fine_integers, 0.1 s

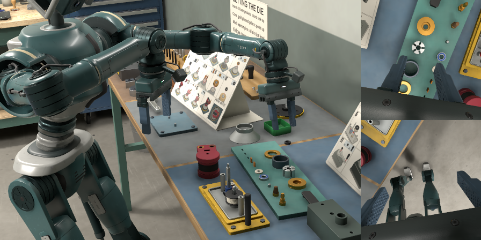R 392 -139 263, 0 0 -100, 0 -100 0, 110. L 653 131 167, 20 -21 -96, -73 -68 0, 44. Base. Camera 1017 -1349 832, -39 84 -39, 92 40 -6
39228,-13948,26282,-31401,8,15,11000,65312,13135,16740,27553,-11950,4004,4422,0,0,0

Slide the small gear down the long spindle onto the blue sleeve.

39219,-13936,26288,-31409,8,14,11000,65881,18566,16717,27711,-11285,4366,4421,-8,13,1
